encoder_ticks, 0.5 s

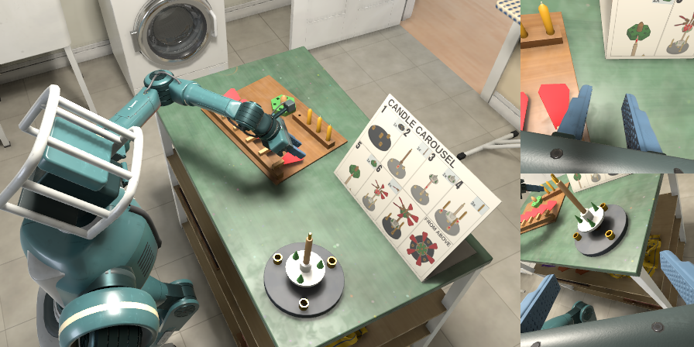R joints -29 53 67 126 -63 84 -11, 318 -363 215, 57 65 -50, 58 -75 -31, 110. L joints 83 54 -77 106 -123 69 52, 587 235 140, 67 -6 -74, -6 -100 2, 34. Torso joints 338. Base. Camera 224 -644 1180, 17 61 -77, 96 -27 0
1714,2652,2810,3487,1331,3000,1920,110,2995,2661,1167,3253,649,2835,2639,34,338,0,0,2048

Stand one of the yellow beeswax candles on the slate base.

1714,2651,2809,3487,1330,3000,1918,110,3008,2659,1162,2986,660,2815,2576,34,339,0,0,2048
